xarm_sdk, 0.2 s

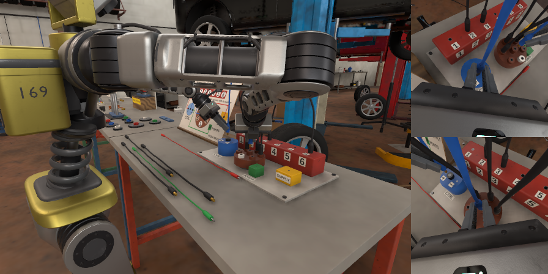R 514 -155 116, 53 46 -71, 66 -75 1, 14. L 557 5 120, 37 -60 -71, -85 -52 0, 14. Base. Camera -126 -638 355, 64 72 -28, 75 -67 -1
right.set_servo_cartesian([513.9, -154.6, 115.9, 179.5, -44.9, 41.7])
right.set_gripper_position(105)
left.set_servo_cartesian([556.8, 4.5, 120.1, -179.8, -44.9, -58.8])
left.set_gripper_position(105)
base.move(0.0, 0.0, 0.0)

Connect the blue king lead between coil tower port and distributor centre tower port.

right.set_servo_cartesian([513.4, -154.0, 104.9, 179.5, -45.0, 41.7])
right.set_gripper_position(0)
left.set_servo_cartesian([557.6, 5.2, 108.6, -179.7, -44.9, -58.9])
left.set_gripper_position(0)
